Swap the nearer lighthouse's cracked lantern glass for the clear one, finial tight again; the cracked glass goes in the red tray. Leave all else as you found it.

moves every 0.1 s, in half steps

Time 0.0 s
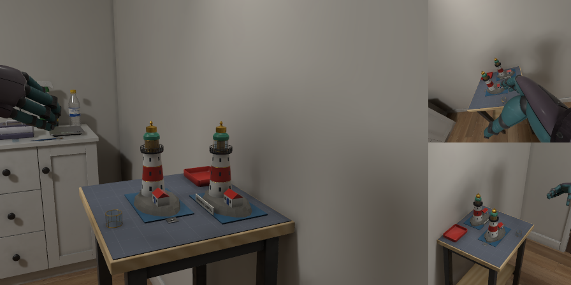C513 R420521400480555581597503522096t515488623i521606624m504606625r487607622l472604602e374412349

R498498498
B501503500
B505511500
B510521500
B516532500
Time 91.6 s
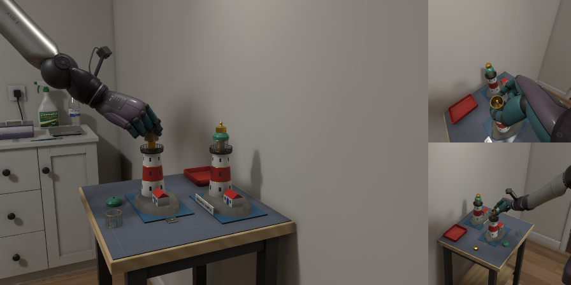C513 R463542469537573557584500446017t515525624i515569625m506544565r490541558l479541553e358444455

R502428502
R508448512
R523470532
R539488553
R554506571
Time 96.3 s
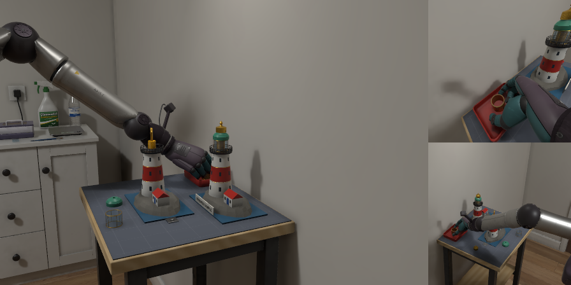C513 R495581512537574557584500446031t515515624i515579625m506544574r490540566l479539562e381493487

hold
R498476494
R496452492t500499500i500501500
R492424486l500500499
R488408482502502500500
R481392472502504500500l500500498
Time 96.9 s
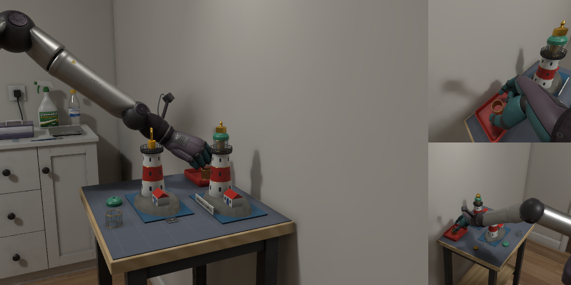C513 R494572511537573557584500445032t515514624i515579625m506544574r490540566l479539562e379484484

R475380465502504498500l500500498
R471372457502506498500
R469370451502506498500
R463374445504506498500
R457384431504506498500
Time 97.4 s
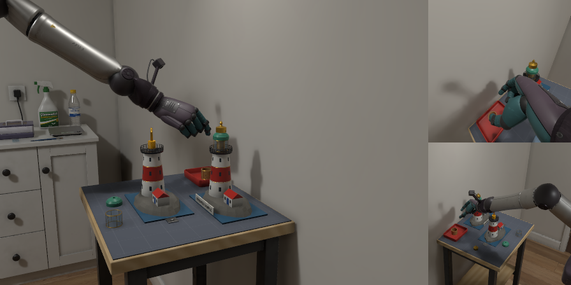C513 R489547503540572556582499442032t515514624i515579625m506544574r490540566l478539560e371465476

R444406415504506498500
R434432401504506498500
R428460390502508498500
R423480384502508498500e443450459
R423492380502508498500e447458463
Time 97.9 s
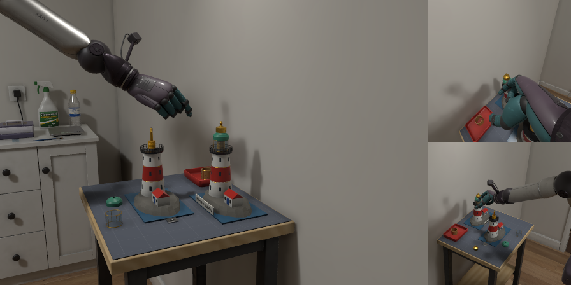C513 R477534484544570556579499438032t515514624i515579625m506544574r490540566l478539560e358450465

R421498380504506498500e453460459
R419500378504506498500
R419502378504506498500
R419502378504508498500
R421506380504508498500
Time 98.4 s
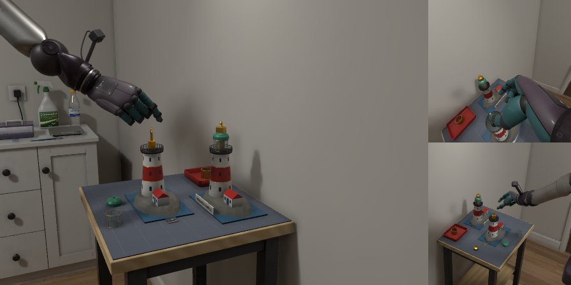C513 R462534460548568555576499435032t515514624i515579625m506544574r490540566l478539560e350442456

R423522384504508498500
R428542392502506498500e509490476
R438570405502506498500e546516515
R448594419502508498500e583544554
R459614437e618576579
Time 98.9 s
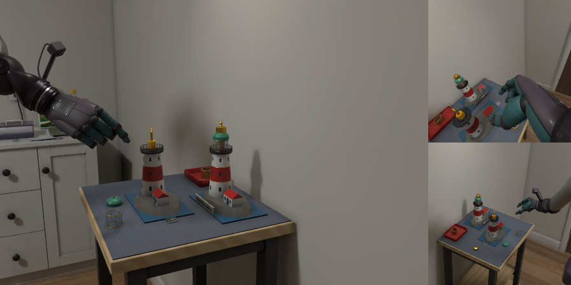C513 R449543439552566554572499431032t515514624i515579625m506544574r490540566l478539560e353442453

R465626447504506500500e638604589
R469628453504506500500
R471624457504506498500
R475602465
R479578472502504498500
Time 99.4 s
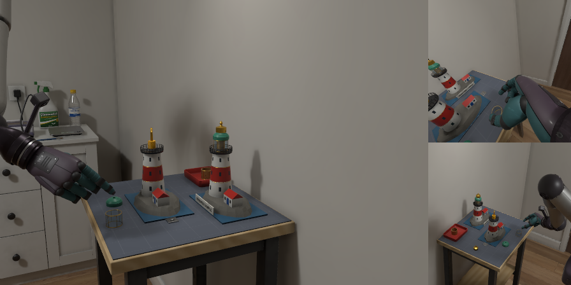C513 R443567430555565553570500428032t515514624i515579625m506544574r490540566l478539560e380464469

R488546482
hold
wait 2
R498500498
hold
hold
